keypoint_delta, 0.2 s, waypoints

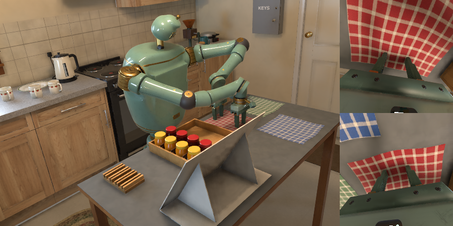R 311 700 1376, 0 100 1, -72 1 -70, 50. L 212 701 1491, 1 100 -1, -71 0 -70, 50. Base. Camera 716, -4 40 91, 100 9 0

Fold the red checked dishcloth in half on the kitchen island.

R500500500 L500500499
